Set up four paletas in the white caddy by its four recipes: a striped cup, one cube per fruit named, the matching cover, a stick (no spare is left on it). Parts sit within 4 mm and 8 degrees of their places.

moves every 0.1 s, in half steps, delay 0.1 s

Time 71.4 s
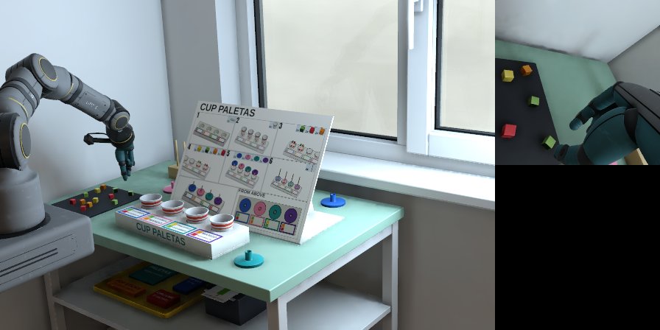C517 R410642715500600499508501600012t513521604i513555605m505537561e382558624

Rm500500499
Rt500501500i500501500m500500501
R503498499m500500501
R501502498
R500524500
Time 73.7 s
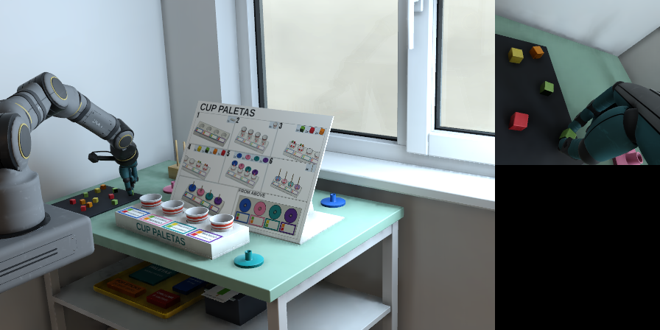C517 R410654717500600500508500600002t513529604i513551605m505537562e386568626

Rm500500498
hold
Rm500500499
hold
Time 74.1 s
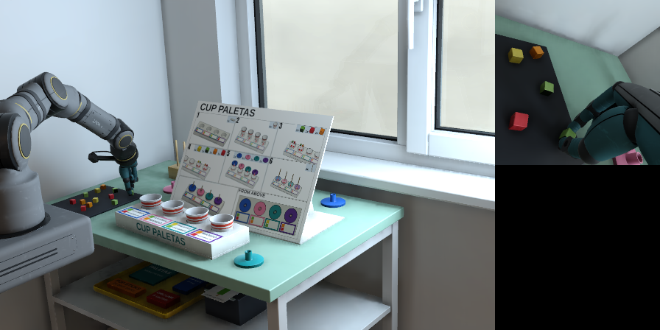C517 R410654717500600500508500600002t513530604i513551605m505537559e386568626

hold
hold
hold
R499498497
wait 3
R505472491501506498500
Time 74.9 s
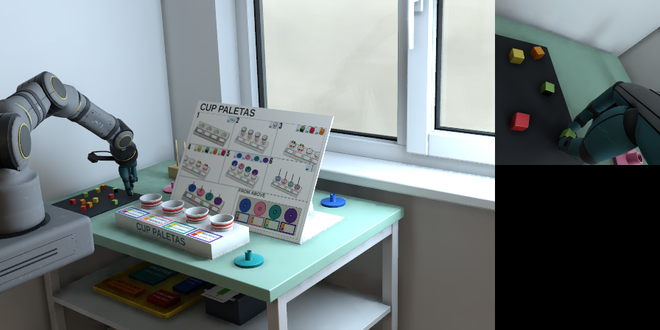C517 R410654716500600500508500600002t513530604i513551606m505537559e386568626

R511446478501514498500
R523430451500526500500
R533436422500534500500e472396469
R544448400500540500500e477398460
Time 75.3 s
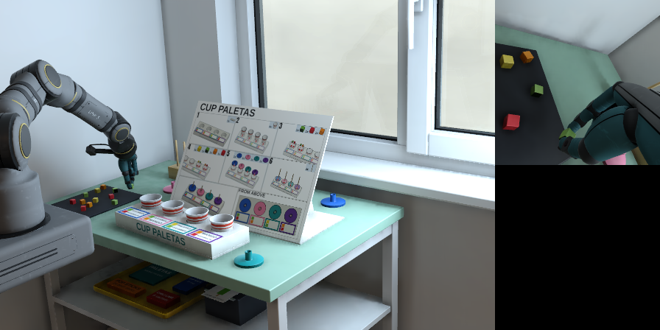C517 R411647713500600501515499599002t513530604i513551606m505537559e383559625

R546458392500544500500
R549464387499544502500
R548468386499544502500
R548472389497544501500t499502500
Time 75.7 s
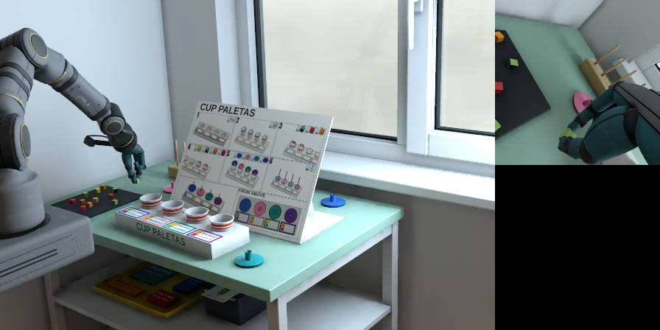C517 R419638696500600501540499592002t513530604i513551606m505537559e381542617

R546480392498542499500
R539492409498536499500t500503500i501496499
R533504426500530500500
R522510455t501505499
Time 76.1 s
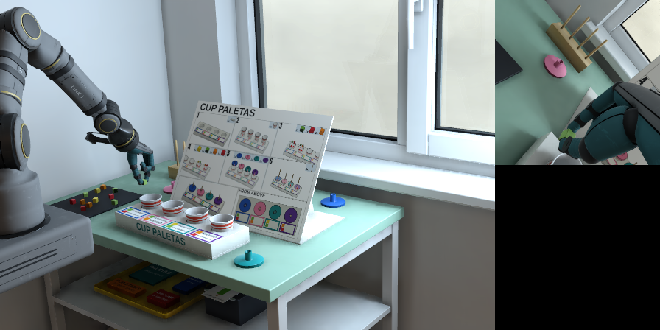C517 R427634678500600501561499579002t512529605i513551605m505537559e381531609

R511506478t500504499i500497499
R504502493497502501500t500503499
Ri500498499m500500501
Rt500502499
